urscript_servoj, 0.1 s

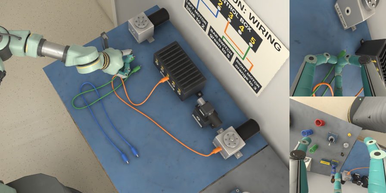R joints 128 46 -94 90 -122 148 79, 450 -285 283, 0 0 -100, 0 100 0, 142, tips 0 -82 147, 71 41 147, -71 41 147. L joints 101 68 -109 105 -141 69 42, 590 441 25, 60 14 -79, 77 17 62, 2, tips 0 7 130, 9 -4 132, -9 -3 132. Torso joints 209. Base. Camera 403 -162 1256, 14 34 -93, 92 -39 0
servoj([2.2272, 0.7998, -1.6363, 1.5716, -2.1366, 2.5756, 1.3801]) # right
rq_move(0) # right
set_thumb([0.000, -0.082, 0.147]) # right
set_index([0.071, 0.041, 0.147]) # right
set_middle([-0.071, 0.041, 0.147]) # right
servoj([1.7615, 1.1821, -1.8941, 1.8262, -2.4532, 1.1957, 0.7380]) # left
rq_move(252) # left
set_thumb([0.000, 0.007, 0.130]) # left
set_index([0.009, -0.004, 0.132]) # left
set_middle([-0.009, -0.003, 0.132]) # left
set_torso([0.209])
set_base([0.000, 0.000, 0.0000])

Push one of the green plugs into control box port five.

servoj([1.8258, 1.1414, -1.8691, 1.8614, -2.4422, 1.2914, 0.7199]) # left
rq_move(255) # left
set_thumb([0.000, 0.005, 0.129]) # left
set_index([0.000, -0.001, 0.126]) # left
set_middle([0.000, 0.000, 0.126]) # left
